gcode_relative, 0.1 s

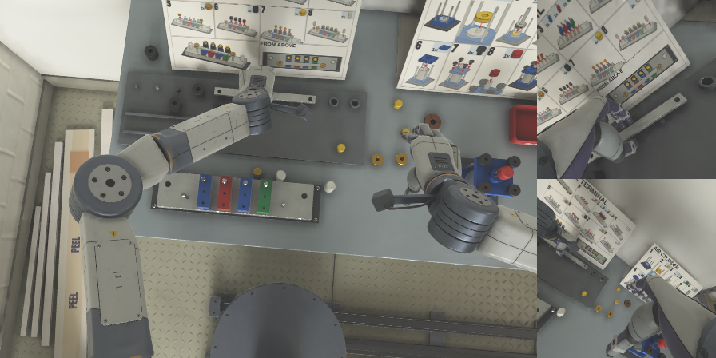R 498 -162 264, 0 0 -100, 100 1 0, 96, tips 15 -12 123, 21 106 124, 4 106 125, -13 107 122, -28 104 102. L 690 113 29, 0 0 -100, -100 0 0, 27, tips 15 -26 124, 24 -68 126, 6 -68 125, -10 -40 66, -22 -40 59. Camera 325 86 1078, 16 0 -99, 9 -100 1

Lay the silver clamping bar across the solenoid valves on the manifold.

T2 G91 G1 X0.0 Y0.0 Z0.0 A0.0 B0.0 C0.0 S17.7
T2 M100 (index) 0.0 1.0 0.1
